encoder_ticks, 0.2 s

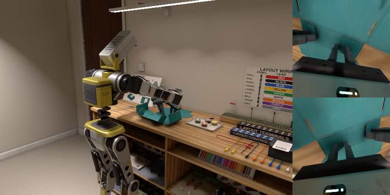R joints 65 25 -74 61 80 -69 36, 571 -115 28, 10 31 -94, 5 95 32, 21. L joints 70 6 -82 46 84 -65 35, 577 -2 26, 8 -33 -94, 4 95 -32, 21. Torso joints 469. Base. Camera -851 -1157 647, 70 66 -26, 68 -73 -1
2792,2327,1210,2747,2959,1261,2453,21,2847,2114,1120,2567,3007,1304,2441,21,469,0,0,2048

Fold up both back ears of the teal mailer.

2826,2337,1183,2775,2960,1237,2485,26,2877,2122,1110,2600,2994,1264,2480,26,470,0,0,2048
